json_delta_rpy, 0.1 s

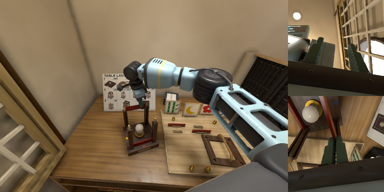R 563 -153 1066, 1 -16 -99, 100 2 0, 4. L 118 266 1051, 48 5 88, 4 100 -7, 52. Base. Camera 104 -27 1455, 78 -25 -57, -30 -95 0

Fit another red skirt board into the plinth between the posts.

{"right": {"position": {"x": -0.1, "y": 0.5, "z": -10.5}, "rotation": {"roll": -0.6, "pitch": -0.4, "yaw": -0.1}, "grip": 0.00}}
